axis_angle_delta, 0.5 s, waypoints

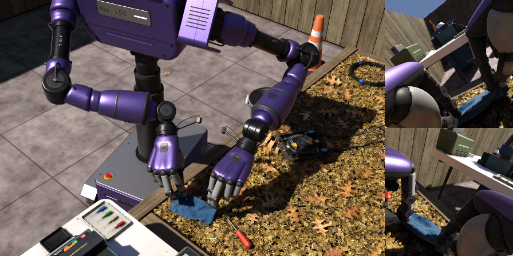R 472 425 610, 7 32 -94, 97 20 14, 0, tips 22 80 216, 43 91 221, 11 105 217, -18 75 97, -39 73 88. L 463 576 611, 38 -10 -92, -92 5 -39, 0, tips 26 -71 215, 41 -85 219, 11 -92 217, -18 -75 98, -39 -73 89. Camera 1665 1085 2066, -69 -35 -63, -45 89 0

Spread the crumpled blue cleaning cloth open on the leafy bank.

right position: -2.9 -0.2 -2.0; rotation: -0.94 0.34 0.06 0.7; thumb: 0.6 1.2 -0.4; index: -0.4 -1.2 -0.4; middle: 0.0 0.0 0.0; ring: 0.0 0.0 0.0; little: 0.1 -0.1 0.1
left position: -3.0 -0.1 -2.2; rotation: -0.14 -0.99 0.02 4.6; thumb: 0.2 -0.6 -0.2; index: -0.2 0.6 -0.2; middle: 0.0 0.2 -0.1; ring: 0.0 0.0 0.0; little: 0.1 0.0 0.0
